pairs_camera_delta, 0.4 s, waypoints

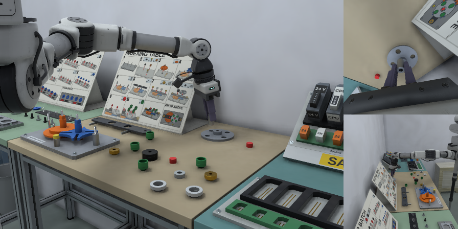R 129 5 1107, 21 92 32, -26 -26 93, 18. Base. Camera 368, -2 -97 -26

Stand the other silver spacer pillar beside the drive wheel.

position x=-150 y=-14 z=+3 rotation rx=-0.6 ry=+3.6 rz=+1.4 grip=-9 | base forward=+0 left=+0 turn_left=+0.0
